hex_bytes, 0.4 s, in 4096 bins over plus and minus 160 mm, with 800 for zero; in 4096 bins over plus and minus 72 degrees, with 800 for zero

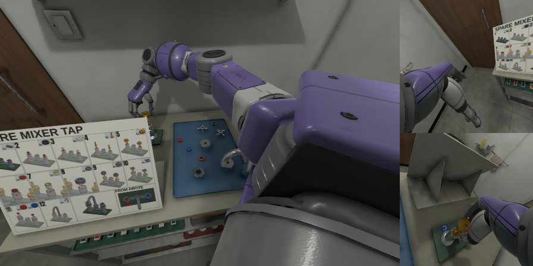R -240 333 488, 0 100 0, -72 0 -70, 33, tips 15 22 124, 24 70 125, 6 70 125, -10 43 56. L -423 164 -171, 0 100 0, 86 0 -51, 96, tips 15 12 123, 21 -106 124, 4 -106 125, -13 -107 122. Base. Head -60 43. Camera 483, 0 68 74, 100 0 0

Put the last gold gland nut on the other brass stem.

7EB814860800800800D01800800800800800800800800800800800800800800800800800800000800800800800800800800800800800800800800800800800800
